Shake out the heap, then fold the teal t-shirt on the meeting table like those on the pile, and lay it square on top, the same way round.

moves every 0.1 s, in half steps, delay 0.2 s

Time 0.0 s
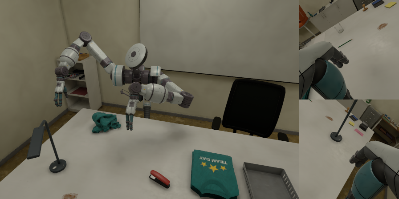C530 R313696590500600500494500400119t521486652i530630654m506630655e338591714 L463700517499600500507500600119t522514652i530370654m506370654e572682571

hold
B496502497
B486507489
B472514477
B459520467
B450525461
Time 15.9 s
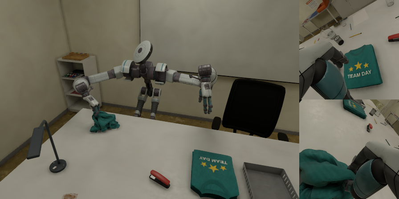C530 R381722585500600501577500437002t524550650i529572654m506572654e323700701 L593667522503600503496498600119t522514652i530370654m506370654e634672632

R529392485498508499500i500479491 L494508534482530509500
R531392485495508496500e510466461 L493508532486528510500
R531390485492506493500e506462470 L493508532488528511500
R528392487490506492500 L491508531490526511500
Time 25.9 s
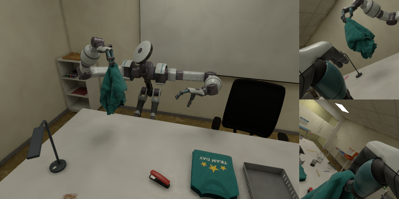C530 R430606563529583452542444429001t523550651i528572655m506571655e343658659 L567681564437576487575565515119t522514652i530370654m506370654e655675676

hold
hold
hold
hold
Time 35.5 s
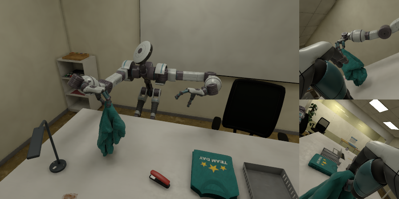C530 R428658508545587481581451467001t524550651i528572655m506571655e399675618 L566681564437576487575565515119t522514652i530370654m506370654e655675676

R512574544503500503500e455602531
R516570563e430602547
R520566575503498503500e431596552
R523560578e448590550
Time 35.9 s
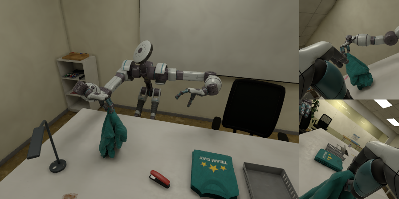C530 R430674515542589482582454466001t524550651i528572654m506571655e394696621 L566681564437576487575565515119t522514652i530370654m506370654e655674676

R526552577504498501500
R524544576504498501500
R522540576
R521536578502498501500
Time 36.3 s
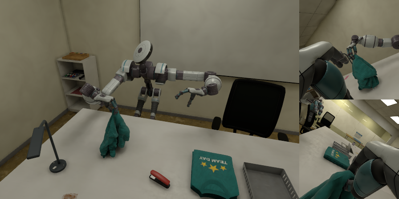C530 R434686531539590483583457465001t524550651i528572654m506571655e382715631 L566681564437576487575565515119t522514652i530370654m506370654e655674676

R523534580503498503500
R524530583
R525528585
R524524589504498501500
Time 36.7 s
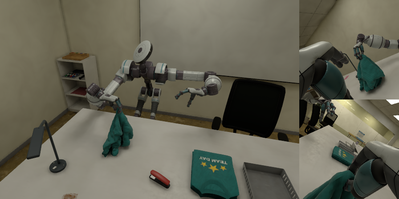C530 R439694547537591483584459465001t524550651i528572654m506571655e378729640 L566681564437576487575565515119t522514652i530370654m506370654e655674676

R524518587
R521510573
R515506554502500501500
R507502528
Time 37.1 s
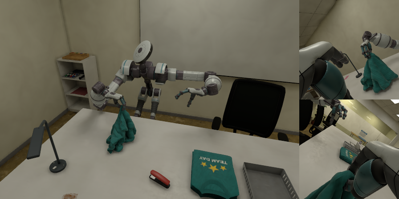C530 R444699565536592484585460465001t524550651i528572654m506571655e374740650 L566681564437576487575565515119t522514652i530370654m506370654e655674676

R501500509
hold
R500498500502498501500
R500500500
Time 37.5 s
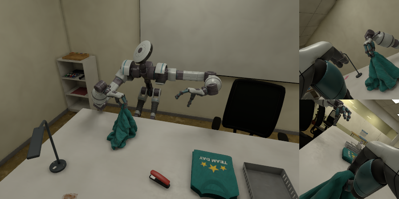C530 R445699571536592484585461465001t524550651i528572654m506571655e373743653 L566681564437576487575565515119t522514652i530370654m506370654e655674676

hold
hold
hold
hold
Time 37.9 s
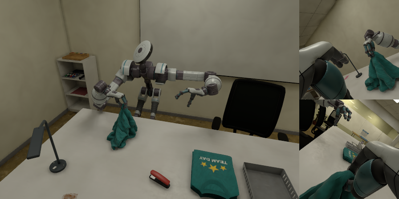C530 R445699571536592485585461465001t524550651i528572654m506571655e373742653 L566681564437576487575565515119t522514652i530370654m506370654e655674676

R498500499
hold
hold
hold
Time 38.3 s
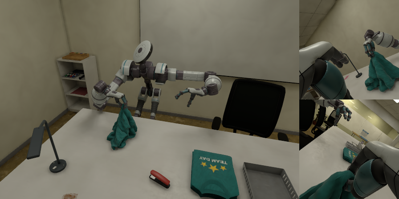C530 R445700571536592485585461465001t524550651i528572654m506571655e373742653 L566681564437576487575565515119t522514652i530370654m506370654e655674676

hold
R500498500
hold
hold
R500500500
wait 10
Re466480511
Re437460522
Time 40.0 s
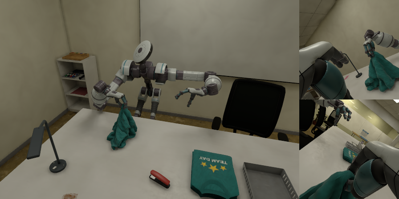C530 R445699571536592485585461465001t524550651i528572654m506571655e373742653 L566681564437576487575565515119t522514652i530370654m506370654e655674676

Re425446526
Re429444528
Re433440527
Re438438527
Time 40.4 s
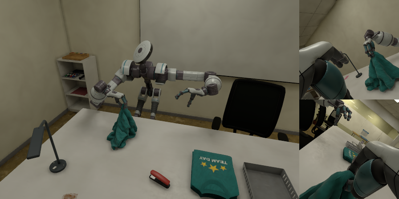C530 R445700571535592485586462465001t524550651i528572654m506571655e363735656 L566681564437576487575565515119t522514652i530370654m506370654e655674676

Re445440525
Re450436522
R498498499e451434523
Re456432523
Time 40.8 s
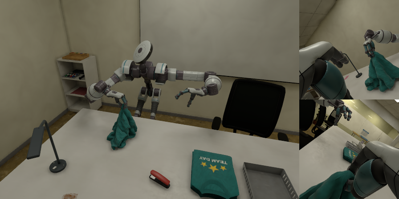C530 R445700571535592485586462465001t524550651i528572654m506571655e350722661 L566681564437576487575565515119t522514652i530370654m506370654e655674676

Re460434522
Re465434520
Re470436519
Re472436518
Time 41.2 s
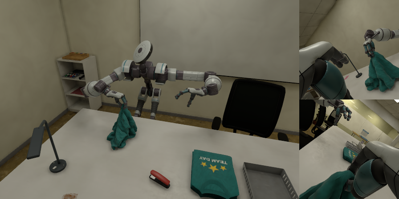C530 R445699571535592485586462465001t524550651i528572654m506571655e342708665 L566681564437576487575565515119t522514652i530370654m506370654e655674676

Re480446514
hold
R498498499
hold
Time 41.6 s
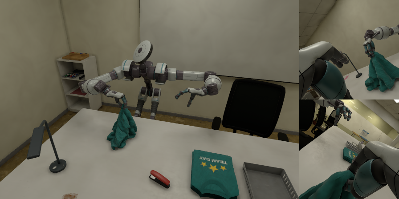C530 R445700571536592486586462465001t524550651i528572654m506571655e337696668 L566681564437576487575565515119t522514652i530370654m506370654e655674676

hold
hold
hold
hold
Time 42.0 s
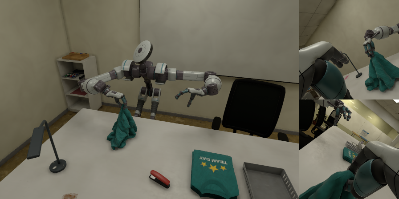C530 R445699570536592486586461465001t524550651i528572654m506571655e336695668 L566681564437576487575565515119t522514652i530370654m506370654e655674676

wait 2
R500514500499502502500
R501528498501502503500
R499544491502502505500
R495550483504500508500e505506491
R493550472504500508500e509504486
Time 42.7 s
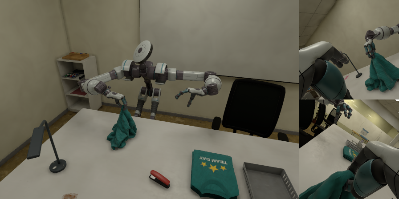C530 R445703570534593486586463464001t524550651i528572654m506571655e336696668 L566681564437576487575565515119t522514652i530370654m506370654e655674676

R490544462502500505500
R488540451501500504500
R485538446501500504500
R486536444501502504500
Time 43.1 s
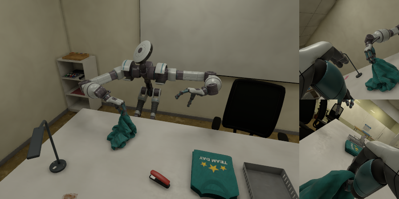C530 R443713564530594488587467464001t524550651i528572654m506570655e338697666 L566681564437576487575565515119t522514652i530370654m506370654e655674676

R486540449502502505500e520504473
R487542453502504505500
R488544456500504506500
R489546458500504506500
